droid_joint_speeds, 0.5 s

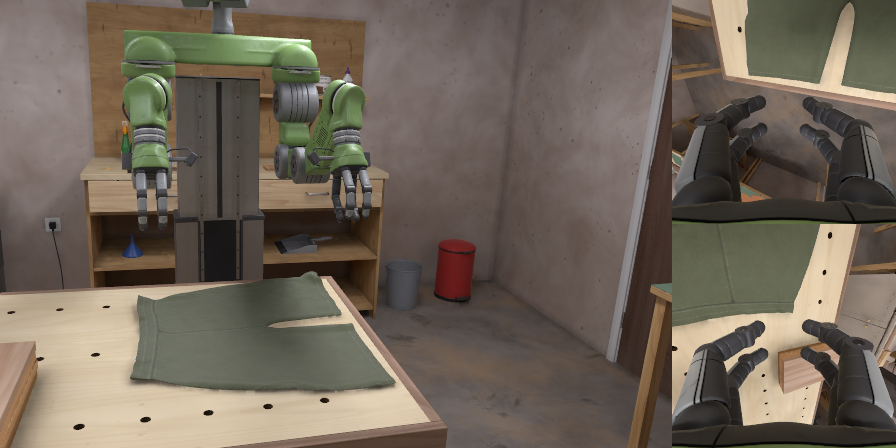R joints 1 3 79 54 62 -149 60, 599 -208 1169, 37 1 -93, 93 1 37, 40, tips 18 -28 146, 18 28 146, -18 28 146, -18 -28 146. L joints 2 0 83 50 59 -146 58, 595 203 1171, 37 1 -93, -93 -1 -37, 40, tips 18 28 147, 18 -28 147, -18 -28 147, -18 28 147. Torso joints 785. Base. Camera 1783 -210 1478, -92 29 -25, 29 96 5

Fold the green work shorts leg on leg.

[0.03, 0.02, -0.02, 0.00, 0.01, 0.01, -0.03, 0.68, 0.000, 0.000, 0.000, 0.000, 0.000, 0.000, 0.000, 0.000, 0.000, 0.000, 0.000, 0.000, -0.03, 0.02, -0.01, -0.01, -0.02, 0.00, 0.01, 0.68, 0.000, 0.000, 0.000, 0.000, 0.000, 0.000, 0.000, 0.000, 0.000, 0.000, 0.000, 0.000, 0.000, -0.001, 0.004, 0.000]
